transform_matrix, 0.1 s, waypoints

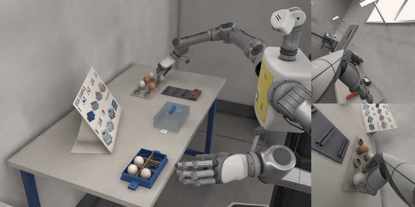R 611 -702 51, 35 -26 -90, 63 78 2, 21, tips 14 24 134, 17 75 135, 7 47 78, -11 43 69. L 430 577 374, 89 -37 -26, -44 -86 -27, 104, tips 9 10 133, 25 -112 135, 7 -113 135, -11 -113 131. Base. Camera 460 1280 936, 8 -87 -48, -100 -10 1
right matrix: -0.693 0.631 0.348 0.611 0.574 0.775 -0.264 -0.702 -0.436 0.017 -0.900 0.051; gripper: 0.021; thumb: 0.014 0.024 0.134; index: 0.017 0.075 0.135; middle: 0.007 0.047 0.078; ring: -0.011 0.043 0.069
left matrix: 0.127 -0.435 0.891 0.430 -0.356 -0.859 -0.369 0.577 0.926 -0.270 -0.264 0.374; gripper: 0.104; thumb: 0.009 0.010 0.133; index: 0.025 -0.112 0.135; middle: 0.007 -0.113 0.135; ring: -0.011 -0.113 0.131
base: 0.000 0.000 0.000

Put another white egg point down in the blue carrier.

right matrix: -0.698 0.625 0.351 0.611 0.568 0.781 -0.261 -0.703 -0.437 0.017 -0.899 0.054; gripper: 0.007; thumb: 0.015 0.038 0.131; index: 0.018 0.062 0.132; middle: 0.007 0.047 0.074; ring: -0.011 0.043 0.065
left matrix: 0.127 -0.435 0.891 0.430 -0.355 -0.859 -0.369 0.577 0.926 -0.269 -0.264 0.374
base: 0.000 0.001 0.000
